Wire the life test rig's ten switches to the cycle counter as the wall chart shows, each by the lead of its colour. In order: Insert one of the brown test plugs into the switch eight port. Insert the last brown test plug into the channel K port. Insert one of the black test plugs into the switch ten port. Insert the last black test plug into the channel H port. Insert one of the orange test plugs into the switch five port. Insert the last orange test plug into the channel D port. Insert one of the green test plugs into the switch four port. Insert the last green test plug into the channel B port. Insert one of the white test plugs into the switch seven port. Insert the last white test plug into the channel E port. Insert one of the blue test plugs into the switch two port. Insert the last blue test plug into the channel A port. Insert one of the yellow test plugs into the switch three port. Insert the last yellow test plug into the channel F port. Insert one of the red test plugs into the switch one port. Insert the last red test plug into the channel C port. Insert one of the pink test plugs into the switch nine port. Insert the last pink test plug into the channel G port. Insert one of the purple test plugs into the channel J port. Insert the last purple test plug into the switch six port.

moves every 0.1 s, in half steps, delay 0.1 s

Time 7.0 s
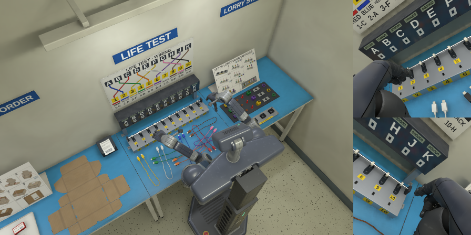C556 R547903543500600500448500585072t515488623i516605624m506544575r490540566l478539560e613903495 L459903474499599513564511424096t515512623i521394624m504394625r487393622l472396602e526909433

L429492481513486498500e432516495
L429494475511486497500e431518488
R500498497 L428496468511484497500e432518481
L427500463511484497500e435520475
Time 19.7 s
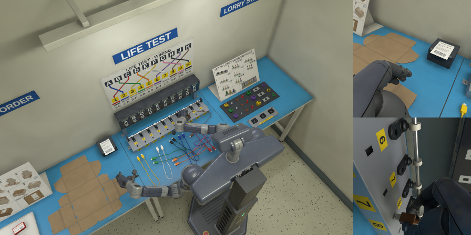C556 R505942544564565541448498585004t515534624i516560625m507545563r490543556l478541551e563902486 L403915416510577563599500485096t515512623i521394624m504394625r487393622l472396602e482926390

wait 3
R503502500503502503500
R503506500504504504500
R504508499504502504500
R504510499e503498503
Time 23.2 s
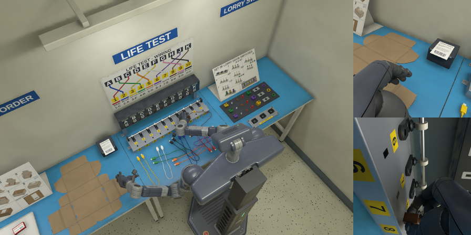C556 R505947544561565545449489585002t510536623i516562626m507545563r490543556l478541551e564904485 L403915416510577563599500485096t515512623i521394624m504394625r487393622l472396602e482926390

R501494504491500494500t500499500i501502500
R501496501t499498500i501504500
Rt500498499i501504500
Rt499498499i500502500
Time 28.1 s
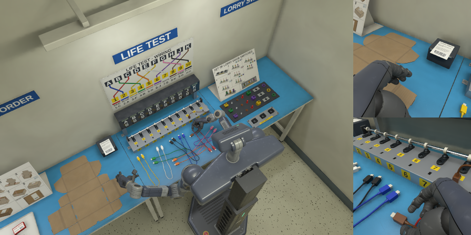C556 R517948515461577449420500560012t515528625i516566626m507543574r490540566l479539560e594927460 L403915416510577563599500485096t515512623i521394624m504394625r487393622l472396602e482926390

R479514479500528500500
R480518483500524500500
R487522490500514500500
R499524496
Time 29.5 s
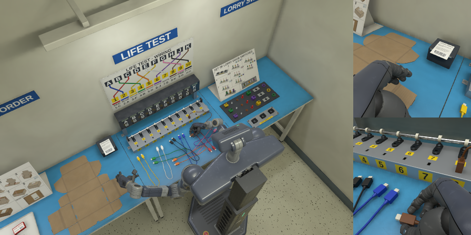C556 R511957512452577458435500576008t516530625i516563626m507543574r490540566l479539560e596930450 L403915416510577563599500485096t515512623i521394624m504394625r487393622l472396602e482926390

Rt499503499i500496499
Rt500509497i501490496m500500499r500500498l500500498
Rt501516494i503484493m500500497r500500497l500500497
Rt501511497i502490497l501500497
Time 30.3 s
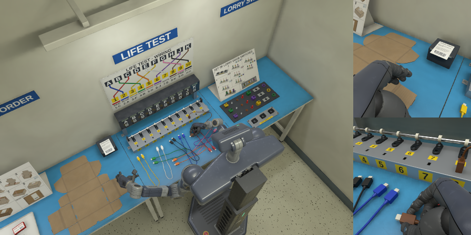C556 R511957512452577458435500576004t516532625i516560626m507543570r490540562l479539556e596930450 L403915416510577563599500485096t515512623i521394624m504394625r487393622l472396602e482926390

hold
R501498499m500500497r500501497l500501498
R501486499
R503468500
R504448501500502503500m500501498r499501499l500501499
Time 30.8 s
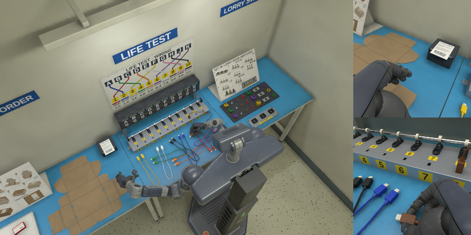C556 R511956512452577458435501576004t515532625i516560626m507544566r491540558l479540553e596930450 L403915416510577563599500485096t515512623i521394624m504394625r487393622l472396602e482926390

R507432501496504501500
R516414507480514503500
R523402514463528506500t501508498r500502499l500501499
R527410518456534508500t501509497i501491497
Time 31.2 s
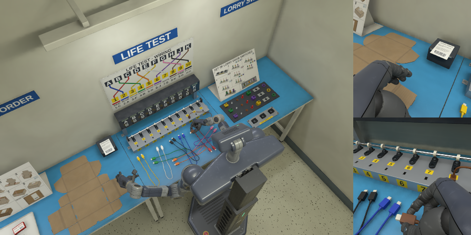C556 R513941513448574456440505580005t515532624i516560626m507545564r490541557l478541552e595929453 L403915416510577563599500485096t515512623i521394624m504394625r487393622l472396602e482926390

R530424524455534509500t502511497i502490497m500500499
R533440532453534508500t501512496i502488496
R537456542453534508500t501508498i501492498r500500499
R540470548455534509500
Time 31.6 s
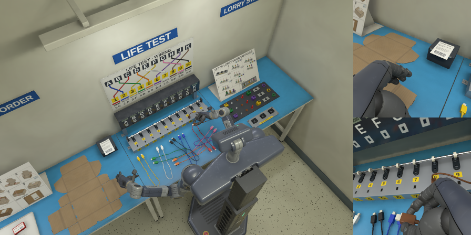C556 R518923518431554451462531587005t515532624i516559626m507545563r490543557l478542551e593928459 L403915416510577563599500485096t515512623i521394624m504394625r487393622l472396602e482926390

R540480551453536508500
R539486552453536508500
R539494552455534506500
R537498553456534508500
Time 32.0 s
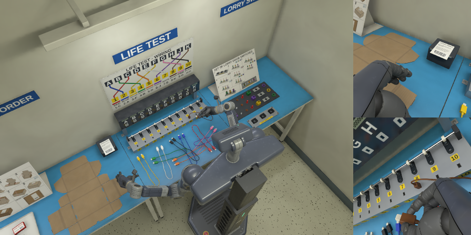C556 R526917529416531457482559578005t515532624i515560626m507545563r490543556l478542551e592926465 L403915416510577563599500485096t515512623i521394624m504394625r487393622l472396602e482926390

R534498553456536508500e505490527
R533500555455536506500
R527500558455536506500i502491497
R520500562455536509500
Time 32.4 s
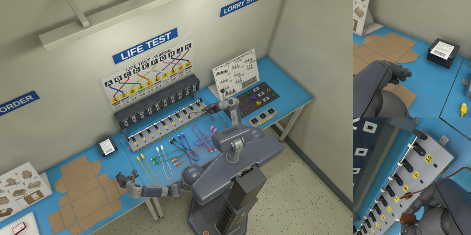C556 R534916544404512476498585553005t515532624i515560626m507545563r490543556l478542551e592922473 L403915416510577563599500485096t515512623i521394624m504394625r487393622l472396602e482926390

R512500568455536509500t501510497i502489496
R496502572455534506500t501512496i501488495
R481504577456534505500t502514495i502487495
R470506580462532505500t502516495i502485495
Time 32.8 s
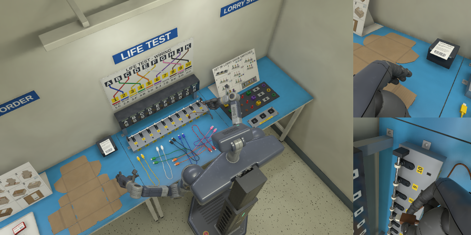C556 R535916559400502498502597524005t515532624i516559625m507545563r490543556l478542551e590918480 L403915416510577563599500485096t515512623i521394624m504394625r487393622l472396602e482926390

R463504575469526506500t502517494i503484494
R468500561483516503500i503483494
R475498543
R483498528t502516495
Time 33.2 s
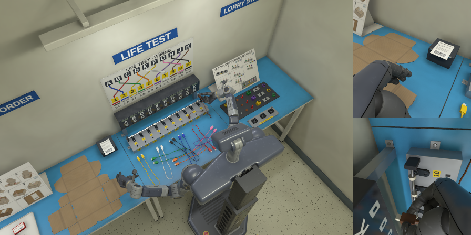C556 R528917576401500516500600500004t516533624i516559626m507545563r490543556l478542551e585908491 L403915416510577563599500485096t515512623i521394624m504394625r487393622l472396602e482926390

R490498518
R496498510500500500500t501513496i501485494
R499500501t501508498i500490497l500500499
Rt501507498i500492497
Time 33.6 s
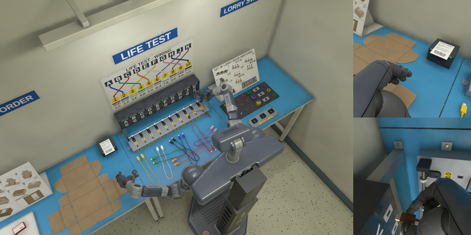C556 R525917581401500516500600500004t516533624i516559625m507545563r490543556l478542551e584903495 L403915416510577563599500485096t515512623i521394624m504394625r487393622l472396602e482926390

Ri501493498l501500500
R501498499r500500501
R500498506497498497500
R497498511493498496500
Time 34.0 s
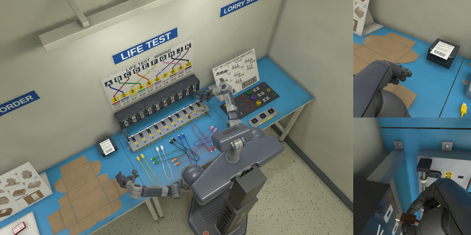C556 R525917581401500516500600500005t516532624i516560626m507545563r490543556l478542551e584903495 L403915416510577563599500485096t515512623i521394624m504394625r487393622l472396602e482926390

R497498511
R496500507499500499500
hold
R501498499
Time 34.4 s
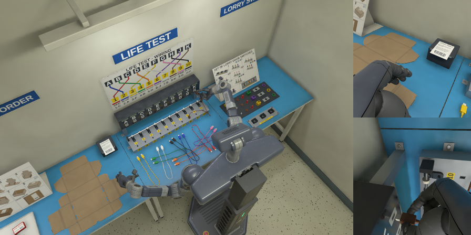C556 R524918584401503515502600497005t516532624i516560626m507545563r490543557l479542551e584898499 L403915416510577563599500485096t515512623i521394624m504394625r487393622l472396602e482926390

hold
hold
R500498500499498501500
R497498503
R497496506497500500500
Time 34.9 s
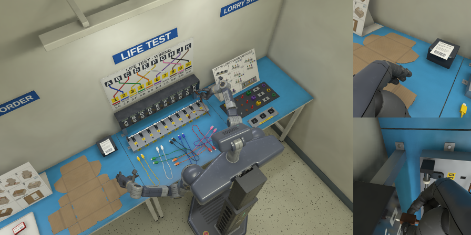C556 R524918584401503515502600496005t516532624i516560626m507545563r490543557l479542551e584897499 L403915416510577563599500485096t515512623i521394624m504394625r487393622l472396602e482926390

R496496507
R497496503499500499500
Rt502508498i501491497
Rt502510497i502489496
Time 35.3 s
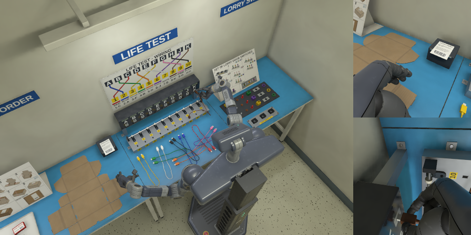C556 R523917585401503514503600495005t515533624i515560626m507545563r490543557l479542551e583894501 L403915416510577563599500485096t515512623i521394624m504394625r487393622l472396602e482926390

Rt502511497i502487496r500501499
R500498500t503514496i503485495
R497496506499500499500t503516495i503483494
R494494509494500497500
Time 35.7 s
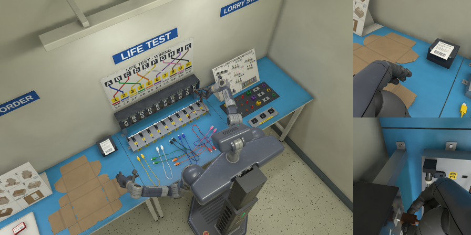C556 R523917586401504514503600494004t515533624i516560626m507545563r490543556l479542551e583893502 L403915416510577563599500485096t515512623i521394624m504394625r487393622l472396602e482926390

hold
hold
hold
R496498499504508501500
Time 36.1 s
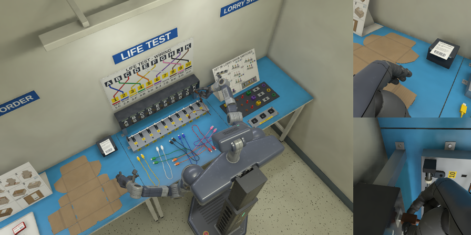C556 R523917586401505514504600492004t514533624i516560625m507545563r490543556l479542551e583891503 L404915416510577563599500485096t515512623i521394624m504394625r487393622l472396602e482926390

R497498494506516503500
R497498494504512501500
hold
hold
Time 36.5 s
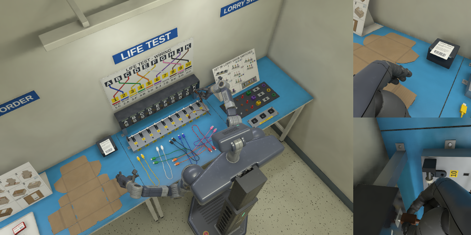C556 R522917586402504521503600494004t515533624i516560625m507545563r490543556l479542551e583897499 L403915416510577563599500485096t515512623i521394624m504394625r487393622l472396602e482926390

hold
R496492504493500496500t505524491i505475489
R492488509486500492500t505531486i506469484
R487486513486500492500t506531486i506468484
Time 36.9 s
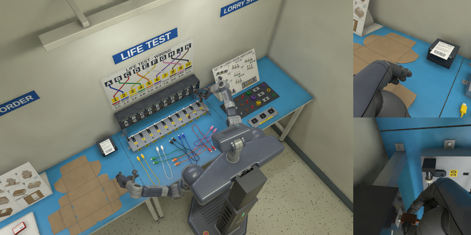C556 R522917586402506521505600491004t515533624i516560625m507545563r490543556l479542551e582896500 L404915416510577563599500485096t515512623i521394624m504394625r487393622l472396602e482926390

R486486514487502493500i507467483
R486486517491502494500i507467483
R485486519496502496500t506529487
R486488514
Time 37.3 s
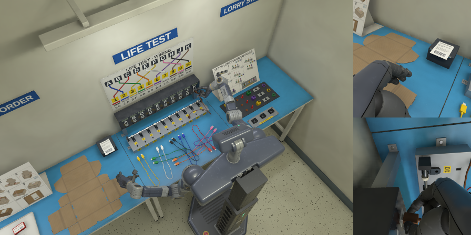C556 R522916587403515520511598481002t513536623i515561626m507545563r490543556l479542551e582885505 L404915416510577563599500485096t515512623i521394624m504394625r487393622l472396602e482926390

R487488510
hold
R487488507
hold
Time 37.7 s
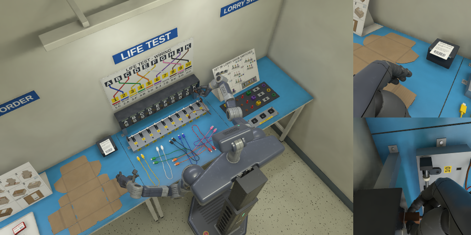C556 R521916588403516520512597479000t510538622i515563626m507545563r490543556l479542551e581882507 L404915416510577563599500485096t515512623i521394624m504394625r487393622l472396602e482926390

hold
R492494503511500508500t504514495i503481493
R496500499520500514500t501500500i500499500
R499504496523502514500t500498500i500501500
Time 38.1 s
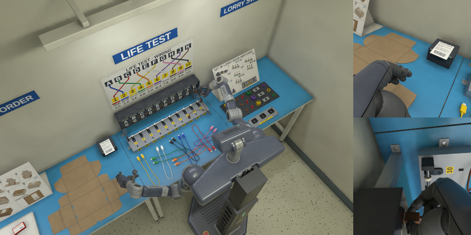C556 R521916588403512520509598484001t510538622i515563626m507545563r490543556l479542551e582884506 L404915416510577563599500485096t515512623i521394624m504394625r487393622l472396602e482926390

R501508493521500513500t500498500i500502500
R503506491514500508500t500497500i500503500
Ri500504500
R501500496t500499499
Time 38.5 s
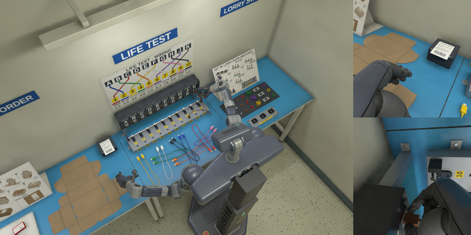C556 R521917588402503521502600496008t510533623i515566626m507545563r490543556l479542551e582896500 L403915416510577563599500485096t515512623i521394624m504394625r487393622l472396602e482926390

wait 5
Rt500501500
R503498497t499501500
hold
Rt499502500
